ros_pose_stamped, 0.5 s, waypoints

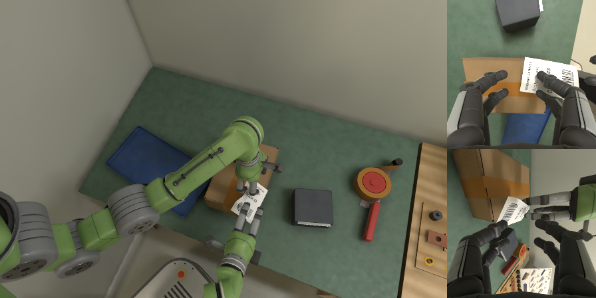R 463 -41 1075, 78 37 -50, 45 21 87, 45, tips 18 -31 147, 18 31 147, -18 30 146, -18 -30 146. L 554 32 1052, 5 -12 -99, -91 -41 0, 48, tips 18 33 147, 18 -31 146, -18 -31 147, -18 35 147. Base. Camera 317 -157 1901, 26 34 -90, 71 -70 -6
right_pose: {position: {x: 0.4629, y: -0.0410, z: 1.0752}, orientation: {x: 0.467, y: 0.729, z: 0.423, w: 0.267}}
right_gripper: {position: 0.0452}
right_thumb: {thumb_x: 0.0183, thumb_y: -0.0306, thumb_z: 0.1467}
right_index: {index_x: 0.0184, index_y: 0.0306, index_z: 0.1465}
right_middle: {middle_x: -0.0184, middle_y: 0.0304, middle_z: 0.1463}
right_ring: {ring_x: -0.0184, ring_y: -0.0299, ring_z: 0.1463}
left_pose: {position: {x: 0.5539, y: 0.0316, z: 1.0521}, orientation: {x: 0.838, y: -0.541, z: 0.056, w: 0.037}}
left_gripper: {position: 0.0481}
left_thumb: {thumb_x: 0.0181, thumb_y: 0.0327, thumb_z: 0.1467}
left_index: {index_x: 0.0184, index_y: -0.0313, index_z: 0.1465}
left_middle: {middle_x: -0.0184, middle_y: -0.0313, middle_z: 0.1467}
left_ring: {ring_x: -0.0184, ring_y: 0.0351, ring_z: 0.1466}
base: {forward: 0.0000, left: 0.0000, turn_left: 0.000}

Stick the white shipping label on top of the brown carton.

right_pose: {position: {x: 0.4683, y: -0.0545, z: 1.0890}, orientation: {x: 0.467, y: 0.729, z: 0.423, w: 0.267}}
right_thumb: {thumb_x: 0.0183, thumb_y: -0.0306, thumb_z: 0.1466}
right_index: {index_x: 0.0184, index_y: 0.0305, index_z: 0.1462}
right_middle: {middle_x: -0.0184, middle_y: 0.0306, middle_z: 0.1463}
right_ring: {ring_x: -0.0184, ring_y: -0.0300, ring_z: 0.1462}
left_pose: {position: {x: 0.5895, y: 0.0491, z: 1.0925}, orientation: {x: 0.833, y: -0.537, z: 0.109, w: 0.072}}
left_gripper: {position: 0.0456}
left_thumb: {thumb_x: 0.0181, thumb_y: 0.0317, thumb_z: 0.1467}
left_index: {index_x: 0.0184, index_y: -0.0308, index_z: 0.1464}
left_middle: {middle_x: -0.0184, middle_y: -0.0310, middle_z: 0.1468}
left_ring: {ring_x: -0.0184, ring_y: 0.0314, ring_z: 0.1466}
